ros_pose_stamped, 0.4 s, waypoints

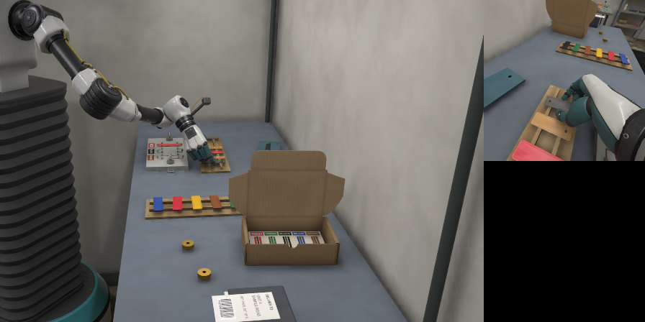R 258 -673 25, 30 -41 -86, -78 -62 2, 11, tips 16 28 124, 15 65 125, 7 44 64, -10 41 58, -22 41 52. Base. Camera -1078 -1493 652, 82 43 -37, 48 -88 3
pose: {position: {x: 0.2582, y: -0.6733, z: 0.0248}, orientation: {x: 0.869, y: -0.417, z: 0.234, w: 0.125}}
gripper: {position: 0.0110}
thumb: {thumb_x: 0.0159, thumb_y: 0.0284, thumb_z: 0.1239}
index: {index_x: 0.0154, index_y: 0.0654, index_z: 0.1247}
middle: {middle_x: 0.0067, middle_y: 0.0435, middle_z: 0.0643}
ring: {ring_x: -0.0096, ring_y: 0.0406, ring_z: 0.0577}
little: {little_x: -0.0217, little_y: 0.0412, little_z: 0.0517}
base: {forward: 0.0000, left: 0.0000, turn_left: 0.000}

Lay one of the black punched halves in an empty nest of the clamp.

pose: {position: {x: 0.2640, y: -0.5972, z: 0.0436}, orientation: {x: 0.863, y: -0.418, z: 0.249, w: 0.137}}
gripper: {position: 0.0000}
thumb: {thumb_x: 0.0156, thumb_y: 0.0309, thumb_z: 0.1239}
index: {index_x: 0.0155, index_y: 0.0636, index_z: 0.1247}
middle: {middle_x: 0.0067, middle_y: 0.0444, middle_z: 0.0667}
ring: {ring_x: -0.0102, ring_y: 0.0419, ring_z: 0.0591}
little: {little_x: -0.0208, little_y: 0.0404, little_z: 0.0536}
